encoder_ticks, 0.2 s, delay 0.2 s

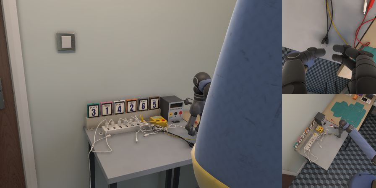R joints 9 3 38 100 -16 -108 70, 592 -582 70, -1 -3 -100, -4 -100 3, 18, tips 0 -21 159, 15 19 160, -15 20 160. Torso joints 936. Base. Camera 47 349 602, 67 -67 -31, -69 -72 4
2147,2077,2476,3182,1866,818,2846,18,0,-21,159,15,19,160,-15,20,160,936,0,0,2048

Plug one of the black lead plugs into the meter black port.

2148,2061,2497,3162,1864,838,2826,18,0,-21,159,15,19,160,-15,20,160,936,0,0,2048
